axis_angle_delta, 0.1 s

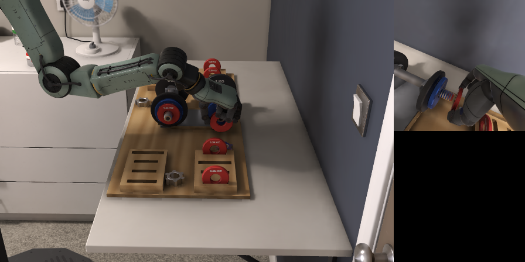R 575 -362 96, 22 23 -95, 84 -54 7, 41, tips 21 14 149, 19 95 150, 8 54 76, -13 52 67. Base. Camera -144 -1385 738, 46 75 -48, 85 -52 1

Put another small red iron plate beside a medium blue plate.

position: 0.4 0.8 0.2; gripper: 2.6; thumb: 0.3 3.2 -0.5; index: 0.4 -3.0 -0.6; middle: 0.0 0.0 0.0; ring: 0.0 0.0 0.0
base: 0.0 0.0 0.0
